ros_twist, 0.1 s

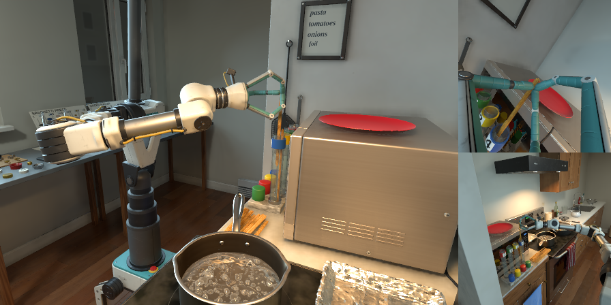R 725 -106 1310, 74 67 7, 67 -74 4, 3, tips 0 -9 162, 1 5 167, -7 6 167. Base. Camera 949 -994 1384, -41 86 -29, 90 43 2

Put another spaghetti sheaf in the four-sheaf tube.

twist: {linear: {x: 0.000, y: -0.008, z: -0.079}, angular: {x: 0.00, y: 0.00, z: -0.26}}
gripper: {position: 0.000}
thumb: {thumb_x: 0.000, thumb_y: 0.000, thumb_z: 0.000}
index: {index_x: 0.000, index_y: 0.000, index_z: 0.000}
middle: {middle_x: 0.000, middle_y: 0.000, middle_z: 0.000}
cmd_vel: {linear: {x: 0.000, y: 0.000}, angular: {z: 0.00}}
